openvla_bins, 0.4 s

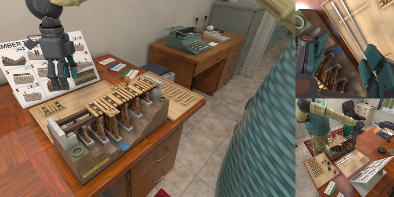R -285 -67 582, -3 82 57, 4 -57 82, 66. Base. Camera 525, 4 -81 -58

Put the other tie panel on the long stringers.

71 118 166 131 80 95 167 128 128 128
